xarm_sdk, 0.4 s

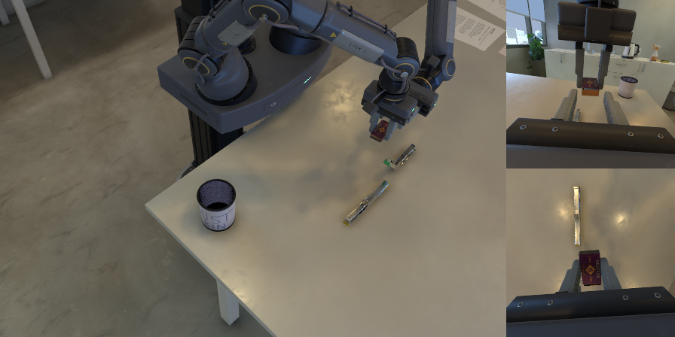R 477 -25 957, 0 0 -100, -99 -13 0, 31. L 471 32 952, 8 -100 -4, -100 -8 0, 43. Base. Camera 864 -846 1923, -43 43 -79, 71 70 0
right.set_servo_cartesian([477.1, -25.1, 956.6, 180.0, 0.3, -82.6])
right.set_gripper_position(236)
left.set_servo_cartesian([470.8, 32.2, 951.7, 177.7, -87.9, -83.0])
left.set_gripper_position(329)
base.move(0.0, 0.0, 0.0)

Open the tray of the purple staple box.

right.set_servo_cartesian([477.7, -24.9, 956.9, 179.8, 0.2, -84.6])
right.set_gripper_position(225)
left.set_servo_cartesian([471.0, 23.3, 951.2, 176.9, -87.8, -82.2])
base.move(-0.1, 0.0, 0.0)
